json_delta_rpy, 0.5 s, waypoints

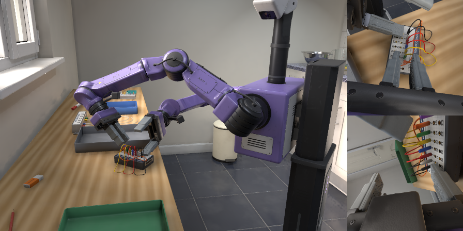R 358 394 87, -16 95 -28, 0 -29 -96, 89. L 436 413 79, -69 -9 -71, -14 99 1, 20. Camera -269 1091 459, 56 -78 -29, -81 -58 0

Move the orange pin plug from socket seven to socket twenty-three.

{"right": {"position": {"x": 0.7, "y": 2.4, "z": -15.8}, "rotation": {"roll": -1.7, "pitch": 0.9, "yaw": 0.2}, "grip": 1.00}, "left": {"position": {"x": -9.7, "y": 5.9, "z": -17.6}, "rotation": {"roll": -0.2, "pitch": 0.4, "yaw": 0.0}}}
